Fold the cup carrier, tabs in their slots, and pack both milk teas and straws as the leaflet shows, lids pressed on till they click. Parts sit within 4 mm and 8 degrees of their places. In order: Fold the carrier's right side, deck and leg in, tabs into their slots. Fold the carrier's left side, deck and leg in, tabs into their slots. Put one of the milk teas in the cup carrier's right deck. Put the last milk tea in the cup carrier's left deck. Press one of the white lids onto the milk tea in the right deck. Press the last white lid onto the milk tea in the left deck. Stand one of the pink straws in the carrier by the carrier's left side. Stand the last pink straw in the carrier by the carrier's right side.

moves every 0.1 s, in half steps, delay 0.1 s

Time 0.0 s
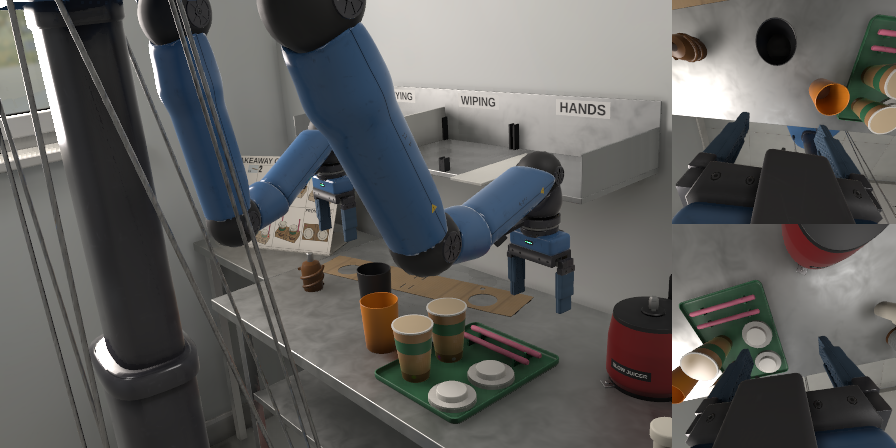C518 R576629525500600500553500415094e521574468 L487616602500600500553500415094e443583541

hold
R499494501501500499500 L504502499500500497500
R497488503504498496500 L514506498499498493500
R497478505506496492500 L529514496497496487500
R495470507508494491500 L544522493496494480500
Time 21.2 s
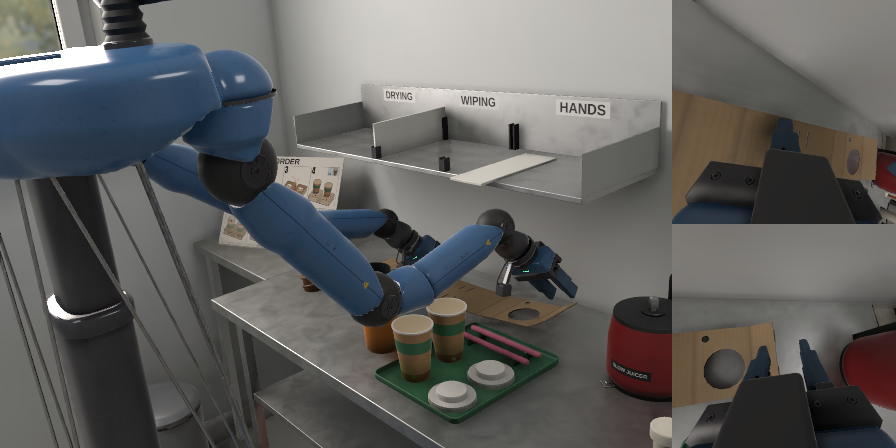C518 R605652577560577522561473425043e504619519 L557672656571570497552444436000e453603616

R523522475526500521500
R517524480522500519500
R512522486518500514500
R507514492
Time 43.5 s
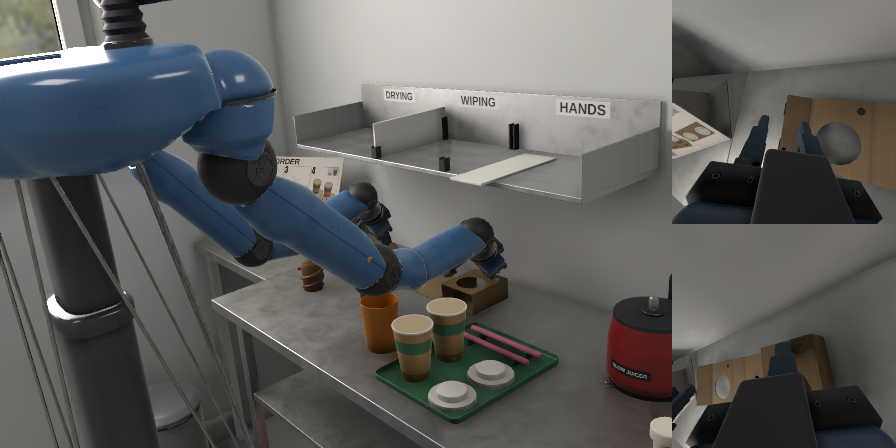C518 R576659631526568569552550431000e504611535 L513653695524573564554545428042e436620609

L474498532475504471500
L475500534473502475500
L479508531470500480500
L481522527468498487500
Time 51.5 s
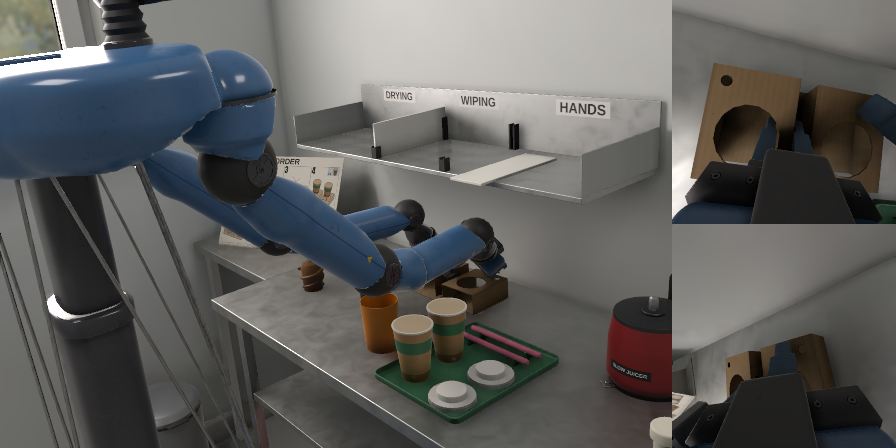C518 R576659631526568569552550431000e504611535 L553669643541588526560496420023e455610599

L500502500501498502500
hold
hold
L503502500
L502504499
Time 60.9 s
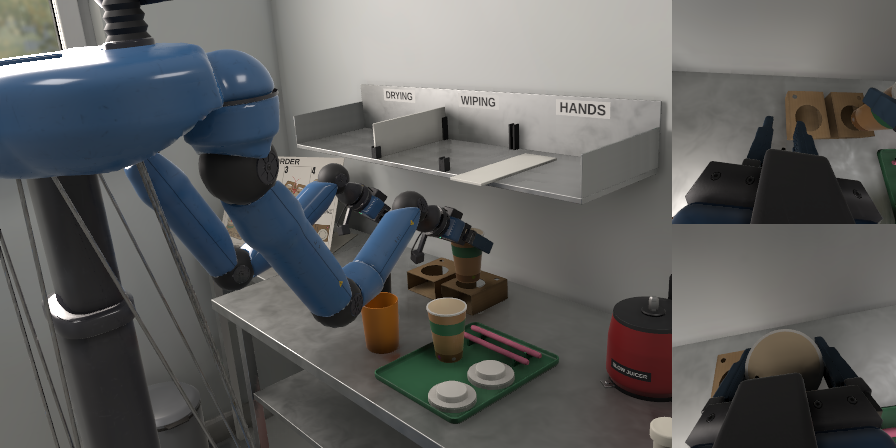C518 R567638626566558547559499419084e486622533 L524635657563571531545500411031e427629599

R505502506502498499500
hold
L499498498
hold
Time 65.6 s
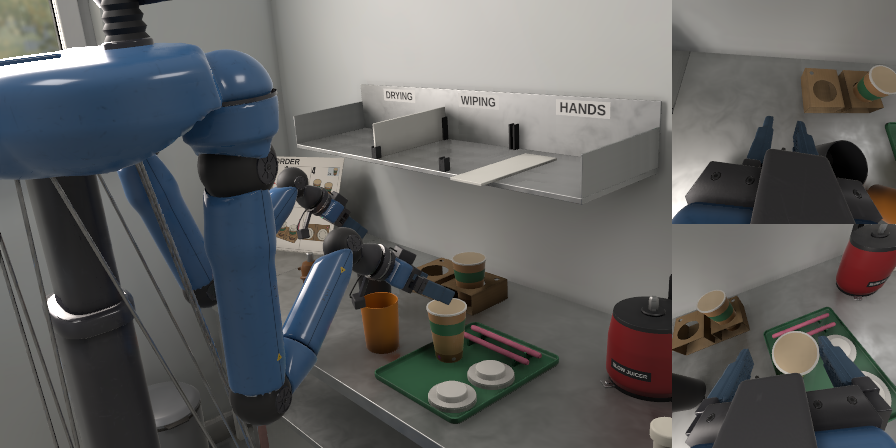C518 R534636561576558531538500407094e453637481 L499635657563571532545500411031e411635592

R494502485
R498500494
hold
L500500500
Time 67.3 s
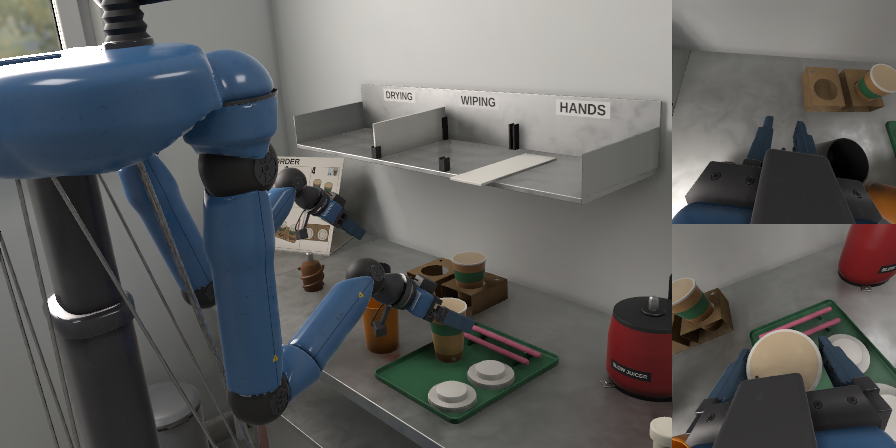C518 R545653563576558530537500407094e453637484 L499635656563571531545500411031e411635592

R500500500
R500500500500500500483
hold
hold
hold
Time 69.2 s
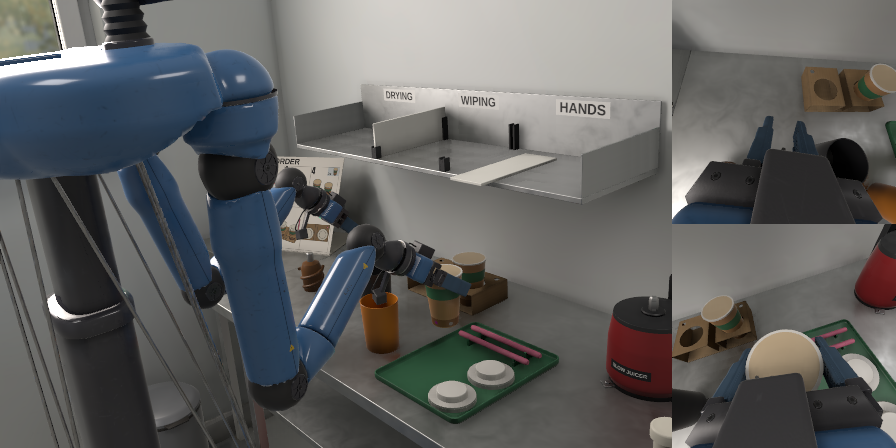C518 R545638579572557539548499412085e462637496 L499635656563571531545500411031e411635592

R495490606501472502500
R495492606500472500500
R495494606500472500500
R495498606500472500500
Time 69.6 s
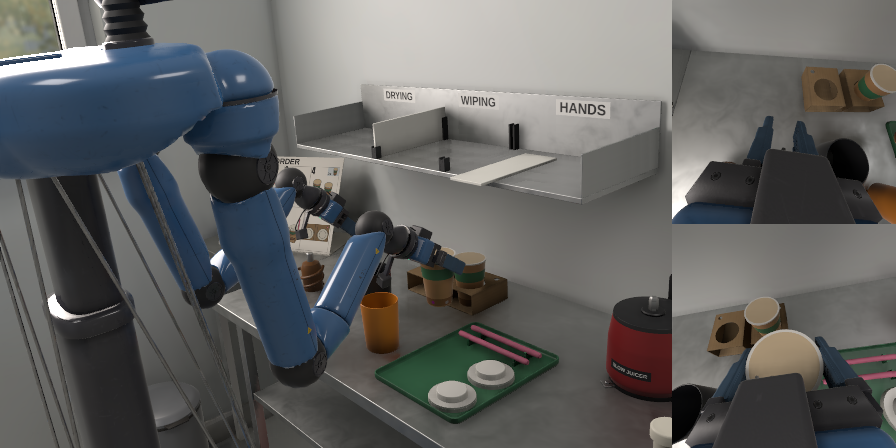C518 R544636600563558551563500423085e468636506 L499635657563571531545500411031e411635592

R495498606500472500500
R495498606502472499500
R498500604503472500500
R500500603501472502500
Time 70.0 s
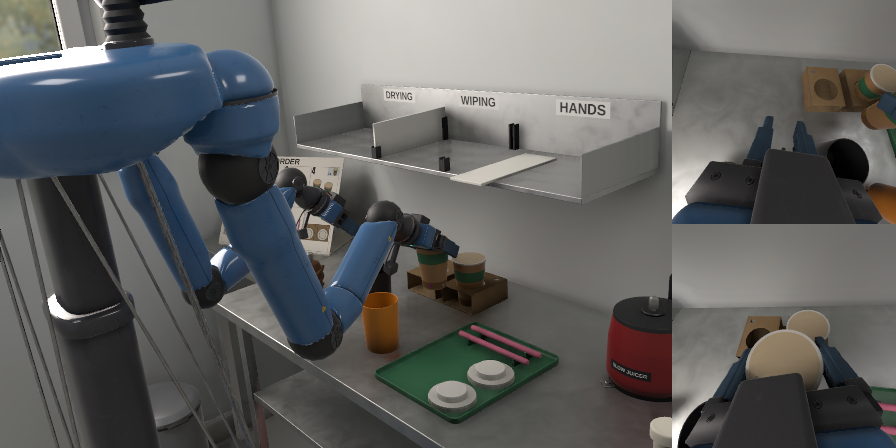C518 R544637626550557565580500439085e477629522 L499635657563571531545500411031e411635592

R503500600500474500500
R507500595500476500500
R510500580500480500500
R510498563500484500500
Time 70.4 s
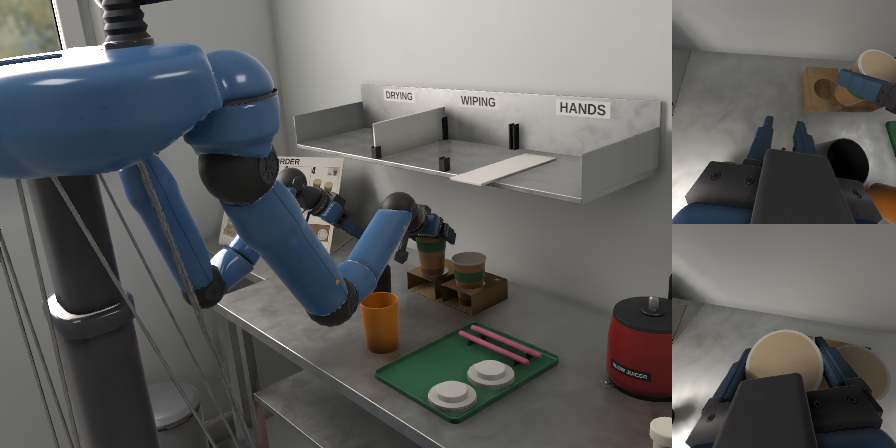C518 R546638647537558573589500454085e485620536 L499635657563571531545500411031e411635592

R507498542500488500500
R504496525500492500500
R502496509
hold
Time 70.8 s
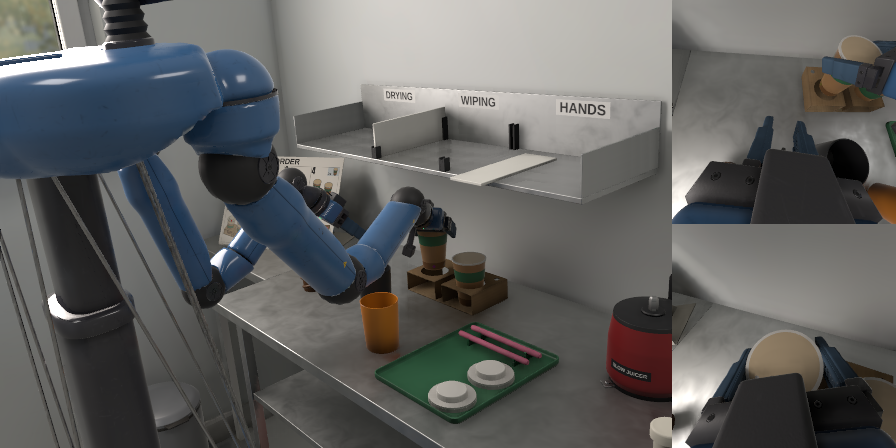C518 R547638654533558575592500460085e488615541 L499635657563571531545500411031e411635592

hold
R498514501
R498534501503500500500
R497546500
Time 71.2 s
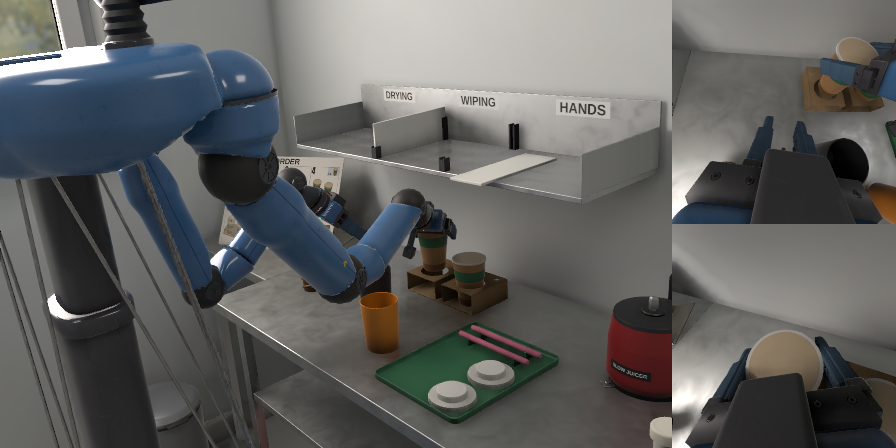C518 R547642654532557575592500460085e488616541 L499635657563571531545500411031e411635592

R500546497
R499540498
R498530497
R498522497
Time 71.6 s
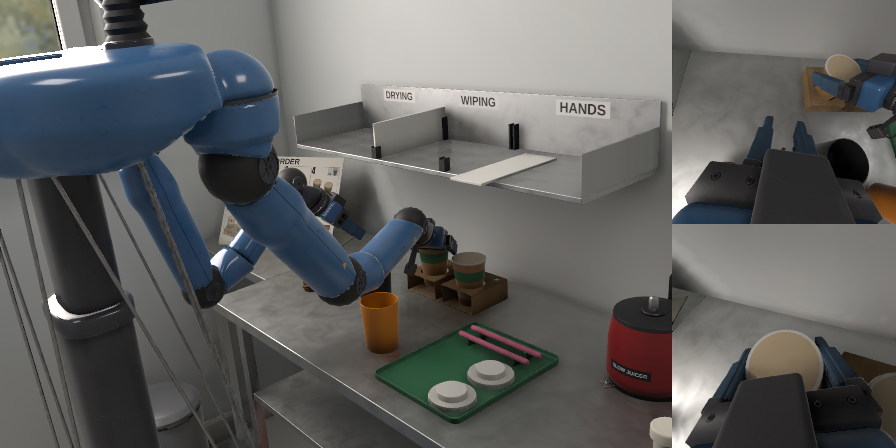C518 R547651654532557575592501460085e487616540 L499635657563571531545500411031e411635592

R499516498
R499508498
hold
R499500498
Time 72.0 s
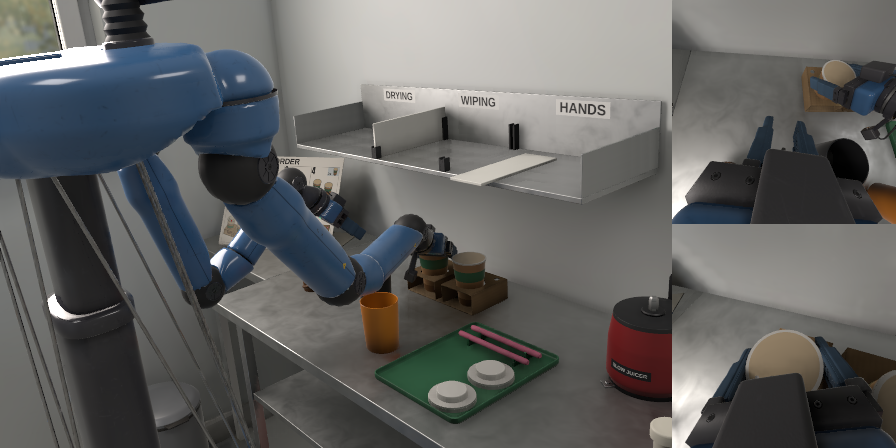C518 R547653654533557576592500460085e487616540 L499635657563571531545500411031e411635592

hold
R500502500500500500510
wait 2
R500502500498500501500
hold
R500498500
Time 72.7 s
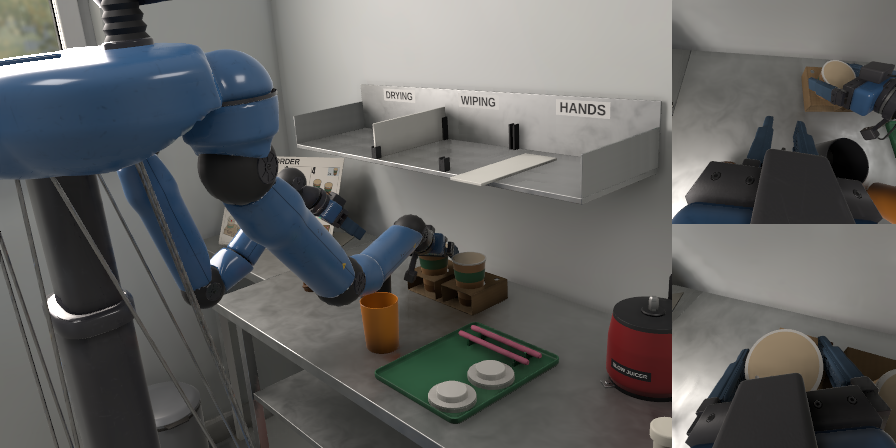C518 R547654654533557575592500460094e487616541 L499635656563571531545500411031e411635592

hold
hold
hold
R494484489
R492470479
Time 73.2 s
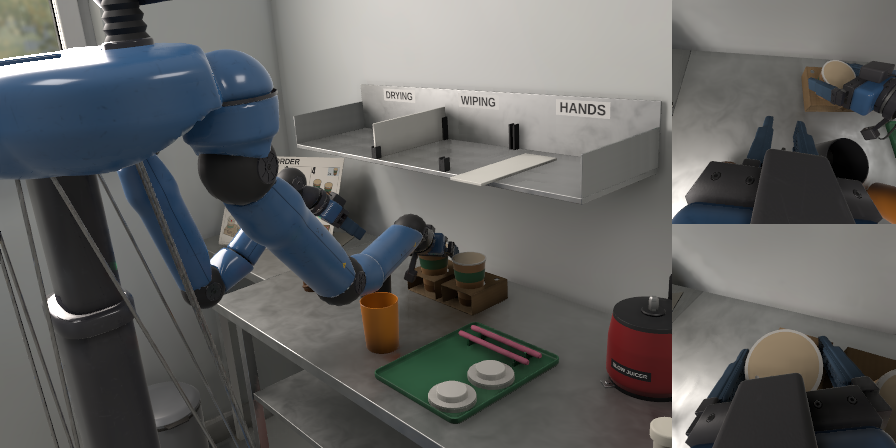C518 R546652653532557575592500460094e487617540 L499635657563571531545500411031e411635592

R489462473
R488458471
R487456470
R489460468
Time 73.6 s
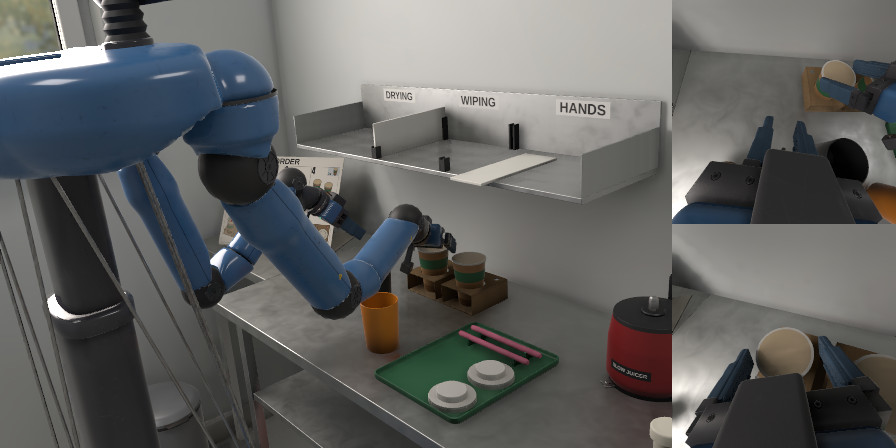C518 R544643647533557575592500460094e484622534 L499635656563571531545500410031e411635592

R494470459498508501500
R502482443497518502478
R508492424498526504500
R512498406496534505500
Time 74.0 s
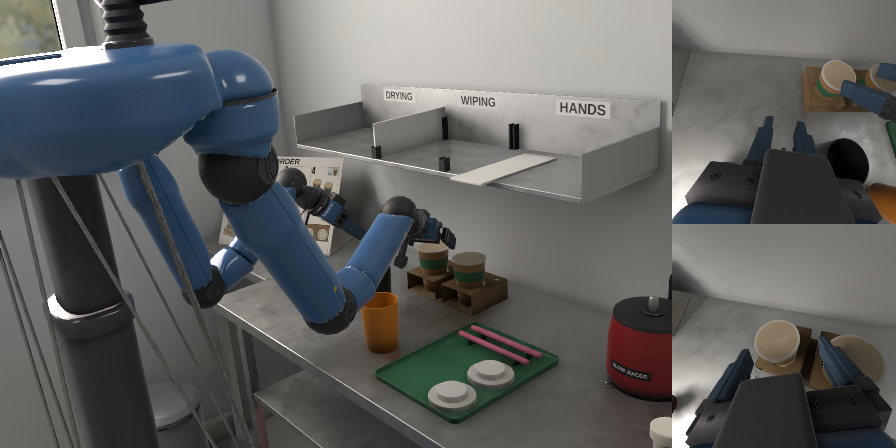C518 R544639634540559570586501450094e480627527 L499635657563571531545500410031e411635592

R513500398496536505500
R513500398496536505500
R512502400496538505500
R512504400496538505500
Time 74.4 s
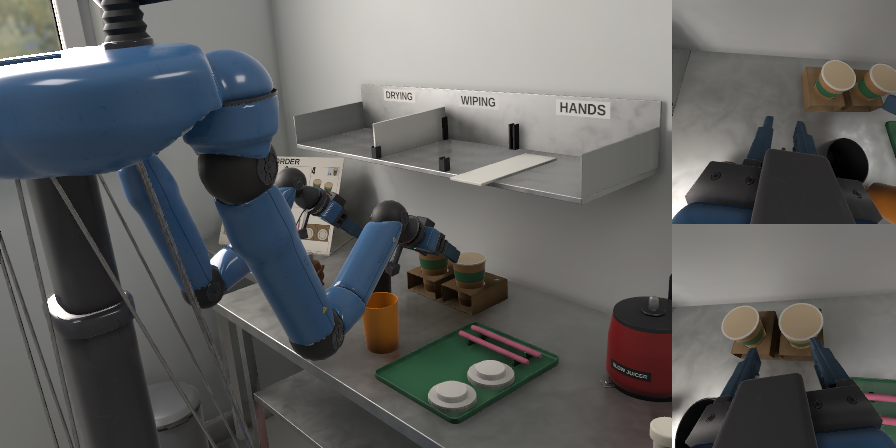C518 R546639612555562556569503428072e475632516 L499635656563571531545500410031e411635592

R513506398495536506500
R510508397496536505500
R509510396496538505500
R509514396495538504500
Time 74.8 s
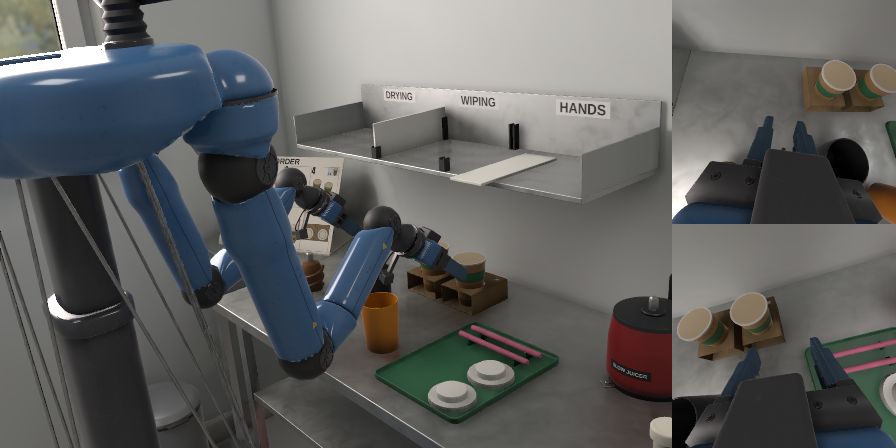C518 R548640589565566538547504412072e470635507 L499635656563571531545500410031e411635592

R510516397497538502500
R508518398497538502500
R507522400496538501500
R506526402496536501500
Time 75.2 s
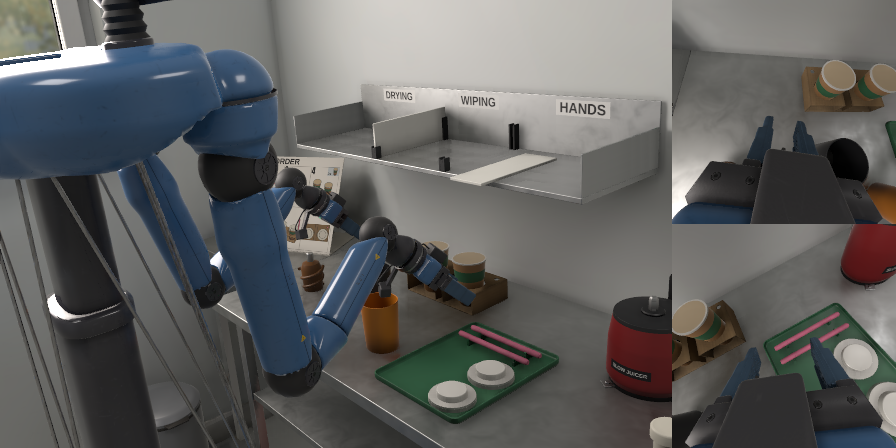C518 R549644567571568517521502402072e464637498 L499635656563571531545500410031e411635592

R506528402497536500500
R503528405496536498500
R502526416497534500500
R501522429498528501500
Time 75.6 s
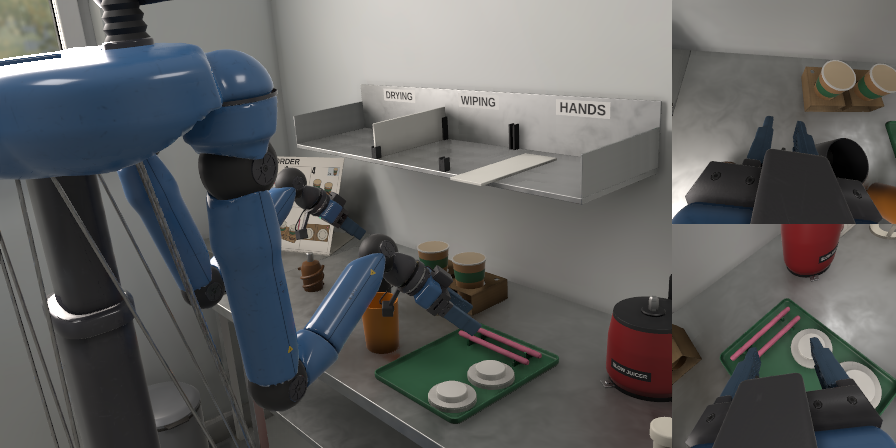C518 R550650547573568497495501400072e459638491 L499635656563571531545500411031e411635592

R501516452498518501500
R501510472497510500500
R500504487
R499502496500502500500
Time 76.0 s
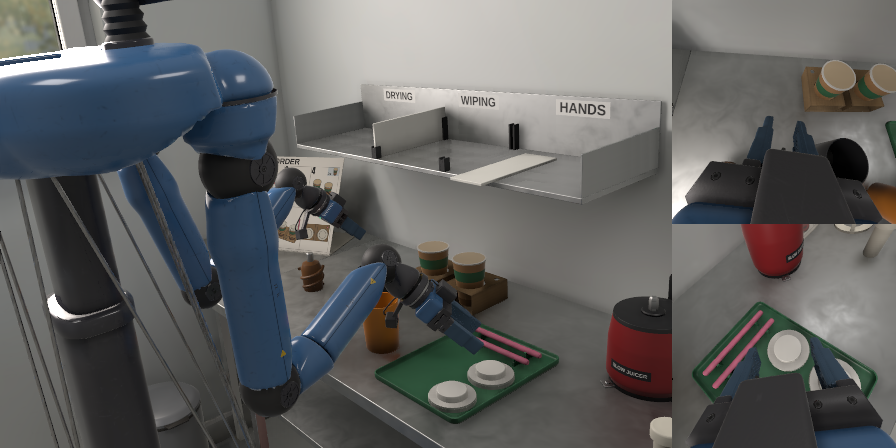C518 R550653539572568489486499401072e457638489 L499635656563571531545500411031e411635592

R500500500
hold
hold
hold
R507514500
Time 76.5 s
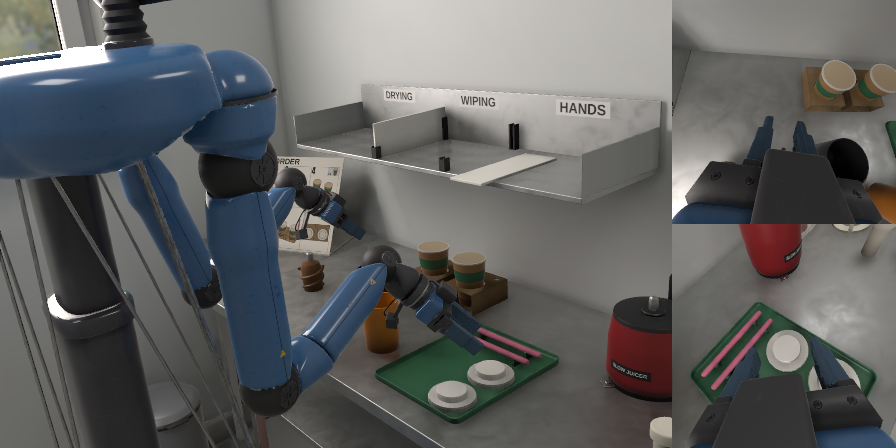C518 R551653539572568489485500401072e457638489 L499635656563571531545500411031e411635592

R514530499
R520542497
R523548497
R520544497
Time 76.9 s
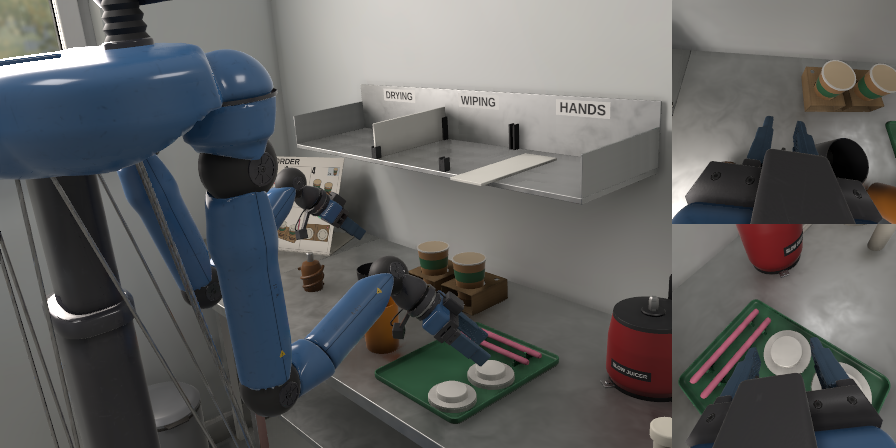C518 R555662539572568489485499401072e458638489 L499635656563571531545500411031e411635592

R518532497502500499497
R512520499
R506512498
R502506499
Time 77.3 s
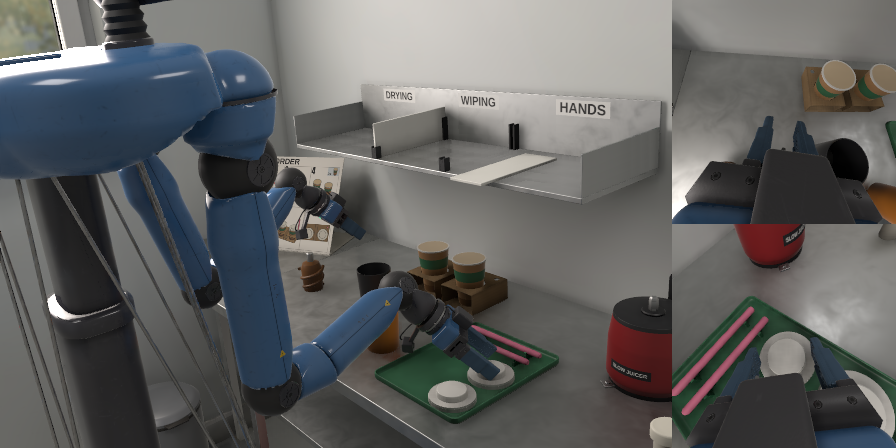C518 R558667539573568489485500401069e458638490 L499635656563571531545500411031e411635592

R502502499500500500497
R502502499
R500502500500500500497
R500502500
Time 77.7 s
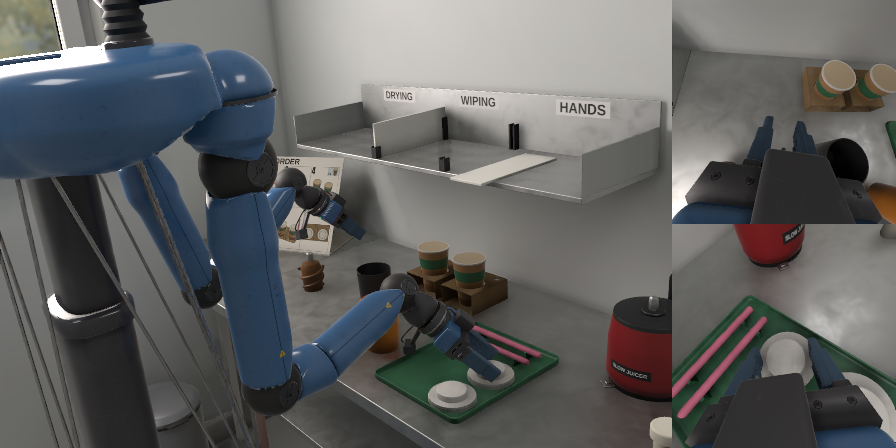C518 R558668538572568489485500401063e458638490 L499635656563571531545500411031e411635592

R500502500500498500497
hold
R500500500500500500497
hold
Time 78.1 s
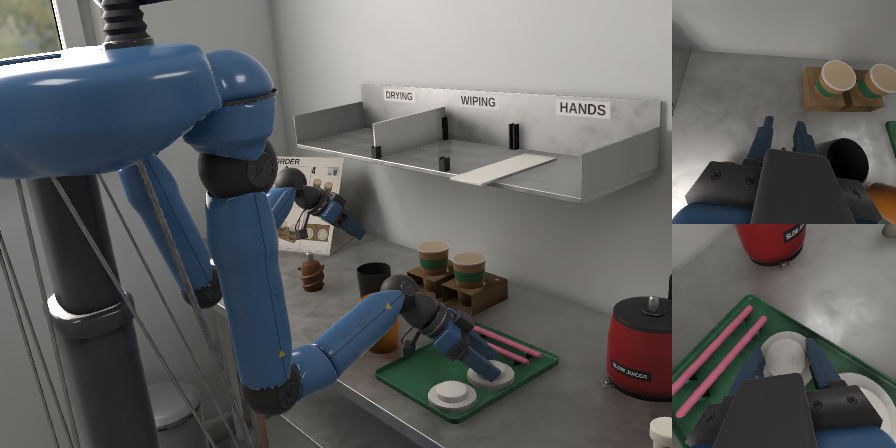C518 R558668538573568490486500401057e458638490 L499635656563571531545500411031e411635592

R500498500500500500497
hold
R500500500
R500500500500500500497
hold
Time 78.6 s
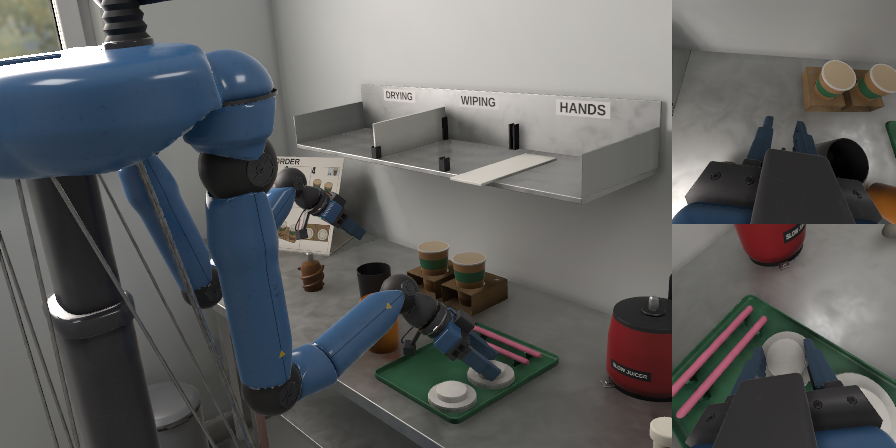C518 R558668538573568490486500401054e458638490 L499635656563571531545500411031e411635592

hold
R500482500
R500462500500500500497
R500450500
R500450503
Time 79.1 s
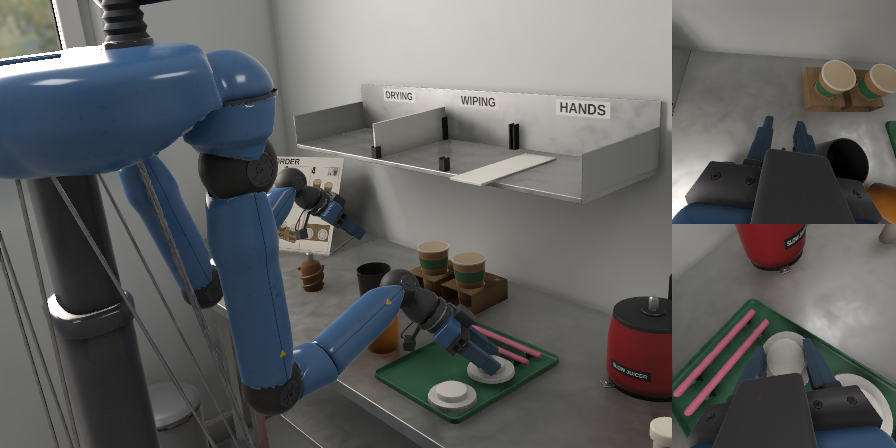C518 R558663538573568490486500401052e459638490 L499635656563571531545500411031e411635592

R503456523500494500500
R506466548500486500500
R510468573500480500497
R512468589500476500500
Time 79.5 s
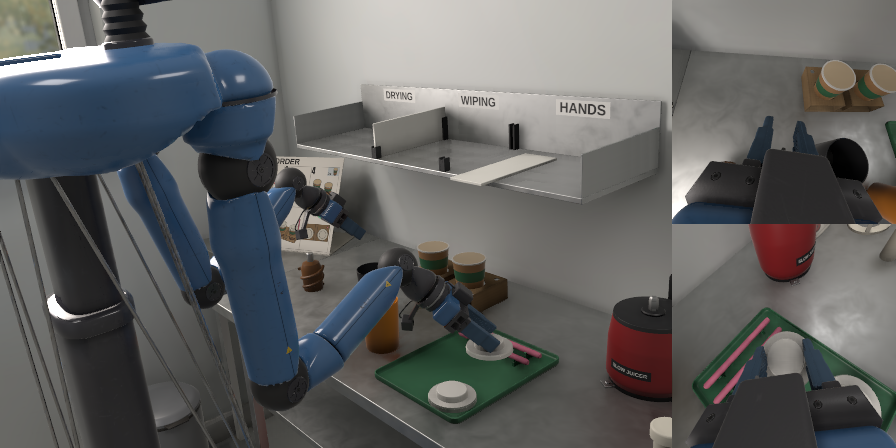C518 R559654546573568495493500400051e463637495 L499635656563571531545500411031e411635592

R512466599500474500500
R510466600500474500500
R509466601500474500500
R506468601500472500500
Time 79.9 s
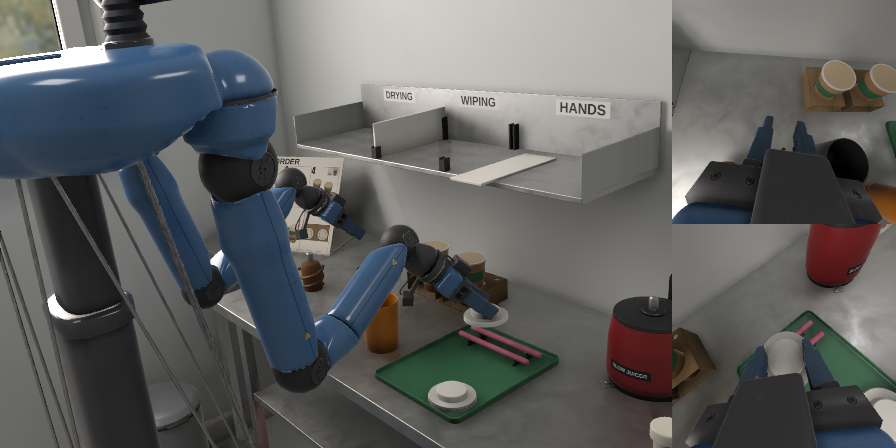C518 R561646567573568509512500401050e472635507 L499635657563571531545500411031e411635592

R506470601500472500500
R506472601501474502500
R504474602501474502500
R504478602500474500497
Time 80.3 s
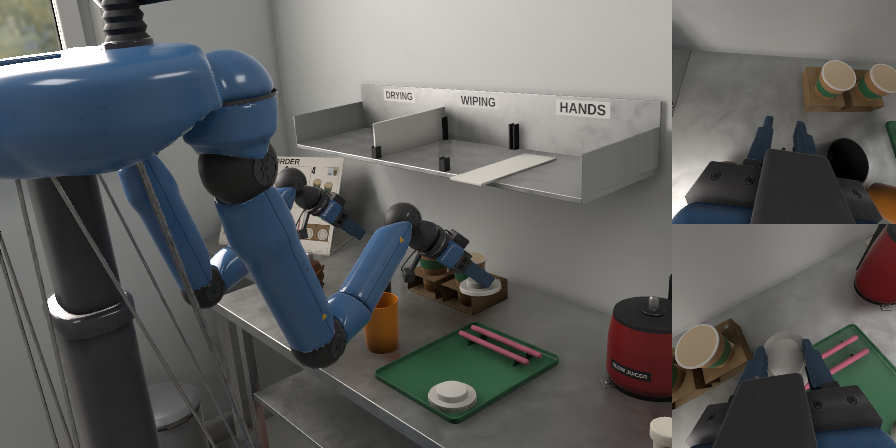C518 R563640590569568523532500405050e479630519 L499635656563571531545500411031e411635592

R503480603502472499500
R503484603502472499500
R502492596500474500500
R502500586501478502500
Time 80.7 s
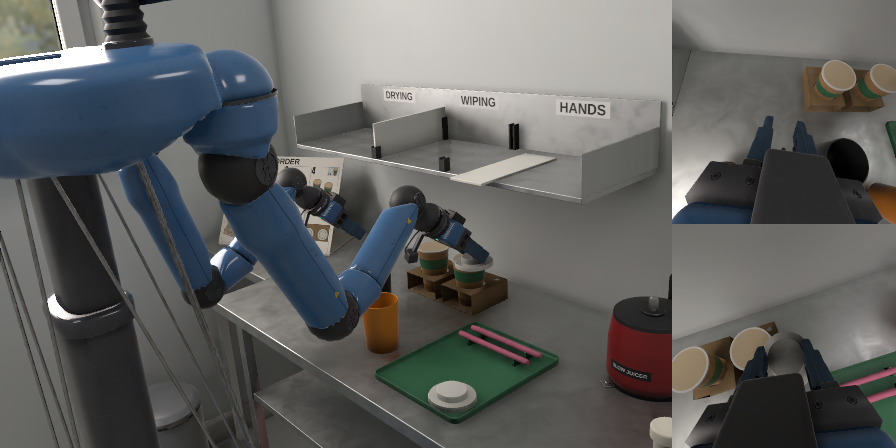C518 R564636613564568536550499414049e485623530 L499635656563571531545500411031e411635592

R501504564501484502500
R500504540500490500500
R500502517502494499500
hold
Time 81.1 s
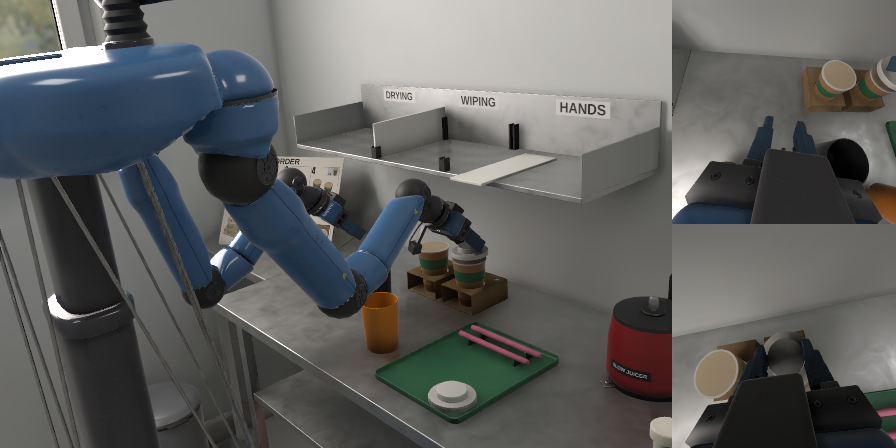C518 R564637625559568543559500419051e488619535 L499635657563571531545500411031e411635592

hold
R499500498
R499502498500500500497
R499508498
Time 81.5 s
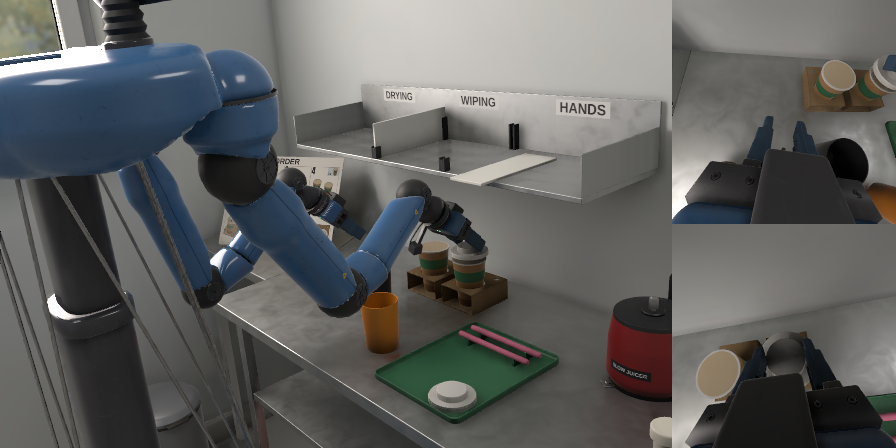C518 R564637625559568544560500420054e488620535 L499635656563571531545500411031e411635592

R498514497
R498516497500502500508
R499514498
R497508500500500500500
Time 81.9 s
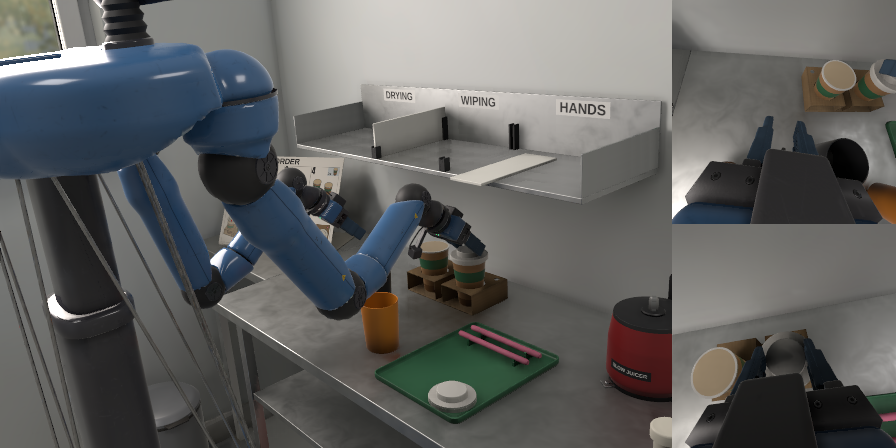C518 R564640625559568543559500419055e487621534 L499635656563571531545500411031e411635592

hold
R500498500
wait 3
R500502500
R500508500
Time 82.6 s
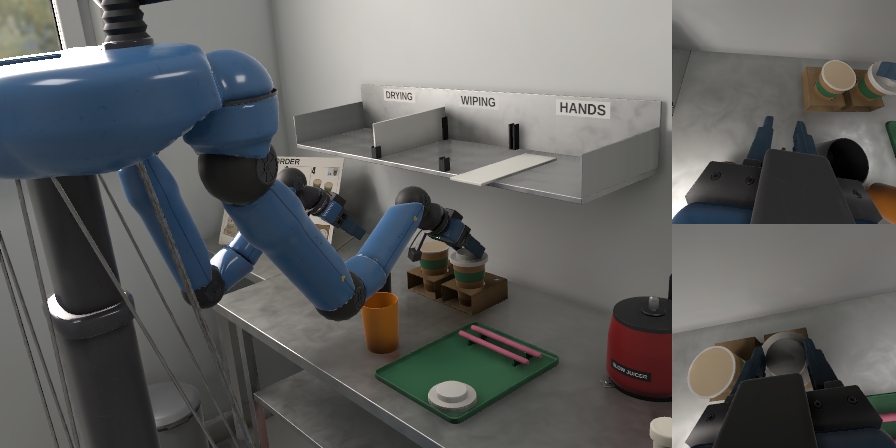C518 R564641625559568543559500420055e487621534 L499635656563571531545500411031e411635592

R500512500
R500518500
R500522500
R500526500
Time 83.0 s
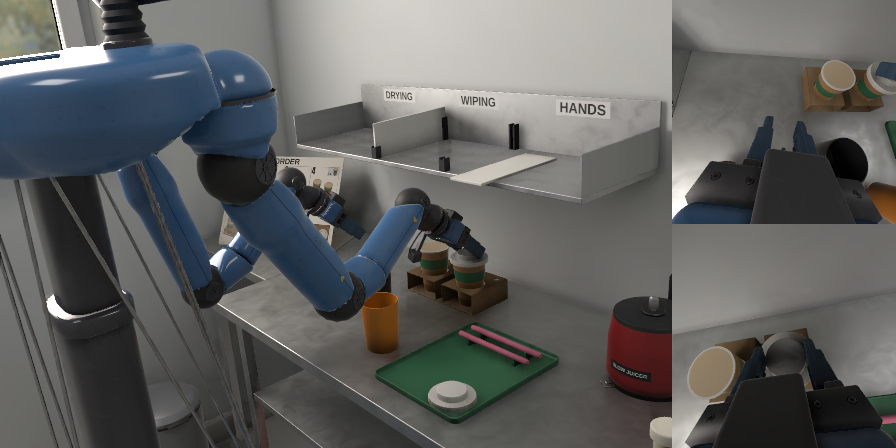C518 R564641625560567544559500419055e487621534 L498635656563571532545500411031e411635592

R502530499 L502502503
R502532499496500505508 L502502503500500500500
R502532499
hold
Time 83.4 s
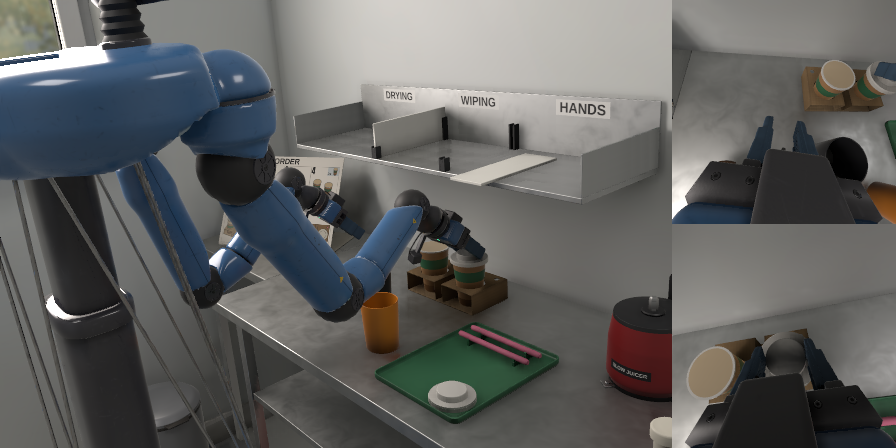C518 R564642625560566545559500419056e487621534 L498635656563571532545500411031e411635592

R500530500495500504500
hold
hold
hold
